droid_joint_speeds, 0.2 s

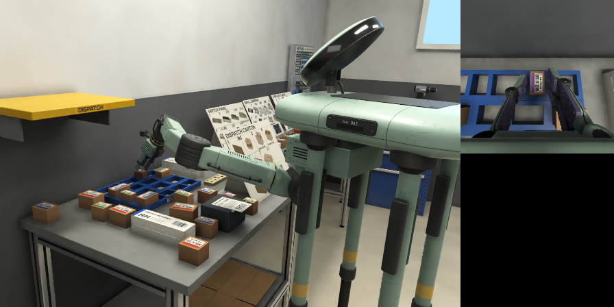R joints -53 106 91 81 101 66 -50, 934 165 80, 56 18 -81, 30 -95 0, 39. Torso joints 592. Base. Camera -405 926 553, 70 -67 -26, -68 -73 4

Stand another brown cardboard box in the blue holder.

[-0.22, 0.18, -0.19, 0.26, -0.25, 0.23, 0.02, 0.57, 0.000, 0.000, 0.000, 0.00]
